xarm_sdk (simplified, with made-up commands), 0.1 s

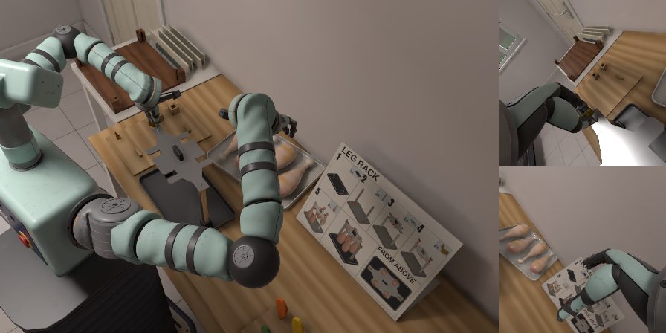R 436 -317 449, 0 0 -100, 100 0 0, 81, tips 13 -10 103, 18 89 104, 3 90 105. L 406 119 253, 1 -17 -98, -31 -94 16, 5, tips 13 -30 104, 18 -45 105, 4 -50 105. Base. Camera -155 -769 1262, 47 43 -77, 67 -75 0
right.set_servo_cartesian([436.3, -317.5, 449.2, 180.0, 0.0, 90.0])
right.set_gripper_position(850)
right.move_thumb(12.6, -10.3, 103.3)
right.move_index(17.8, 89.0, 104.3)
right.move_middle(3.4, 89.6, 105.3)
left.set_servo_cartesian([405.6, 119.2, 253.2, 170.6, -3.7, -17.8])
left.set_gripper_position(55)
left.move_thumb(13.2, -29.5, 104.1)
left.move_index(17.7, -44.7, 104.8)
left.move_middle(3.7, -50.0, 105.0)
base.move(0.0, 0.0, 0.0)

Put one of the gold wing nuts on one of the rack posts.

left.set_servo_cartesian([407.6, 114.5, 250.7, 175.9, -5.9, -21.2])
left.set_gripper_position(0)
left.move_thumb(14.9, -44.8, 98.5)
left.move_index(17.1, -37.3, 101.7)
left.move_middle(4.0, -42.3, 101.3)
base.move(0.0, 0.1, 0.0)
